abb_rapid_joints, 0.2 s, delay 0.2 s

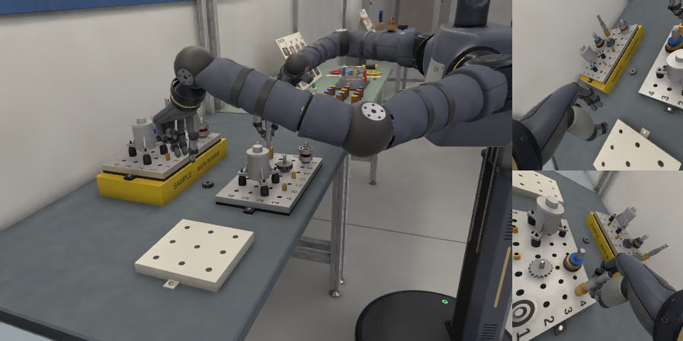R joints 93 44 -97 110 64 -53 47, 556 -94 106, 2 6 -100, 87 49 5, 8, tips 16 34 124, 22 63 125, 6 51 124, -10 43 56, -22 42 51. L joints 81 39 -53 56 86 -80 -33, 690 300 191, 0 0 -100, -70 71 0, 31, tips 15 -23 124, 24 -69 125, 6 -70 125, -10 -40 66, -22 -39 59. Torso joints 673. Base. Camera 425 1098 504, 13 -91 -40, -99 -12 -4
T_ROB_R: MoveAbsJ [92.8,44.3,-96.8,109.6,64.2,-52.9,46.7], vmax, fine, tool0;
T_ROB_R: g_MoveTo 8.4;
T_ROB_R: Set_thumb [16.1,33.6,123.6];
T_ROB_R: Set_index [22.4,63.4,125.3];
T_ROB_R: Set_middle [5.7,50.7,123.6];
T_ROB_R: Set_ring [-9.7,42.7,55.8];
T_ROB_R: Set_little [-21.9,41.6,50.9];
T_ROB_L: MoveAbsJ [80.8,38.6,-52.6,55.9,85.6,-80.2,-33.3], vmax, fine, tool0;
T_ROB_L: g_MoveTo 31.3;
T_ROB_L: Set_thumb [15.4,-23.3,124.2];
T_ROB_L: Set_index [23.6,-69.5,124.8];
T_ROB_L: Set_middle [6.4,-69.8,125.0];
T_ROB_L: Set_ring [-9.7,-40.2,65.7];
T_ROB_L: Set_little [-21.7,-39.0,59.5];
Set_torso [673.2];
Set_base [0.0,0.0,0.0];

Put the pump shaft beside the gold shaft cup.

T_ROB_R: MoveAbsJ [91.0,44.2,-97.2,109.5,61.8,-51.8,47.6], vmax, fine, tool0;
T_ROB_R: g_MoveTo 0.0;
T_ROB_R: Set_thumb [16.5,32.6,123.5];
T_ROB_R: Set_index [21.9,64.3,125.3];
T_ROB_R: Set_middle [5.6,50.9,123.1];
T_ROB_R: Set_ring [-10.6,42.6,55.8];
T_ROB_R: Set_little [-21.5,41.5,51.1];
T_ROB_L: MoveAbsJ [80.8,38.7,-52.6,56.0,85.6,-80.2,-33.3], vmax, fine, tool0;
T_ROB_L: Set_thumb [15.2,-23.1,124.2];
T_ROB_L: Set_middle [6.4,-69.6,125.0];
T_ROB_L: Set_ring [-9.7,-40.1,65.2];
T_ROB_L: Set_little [-21.5,-39.0,59.6];
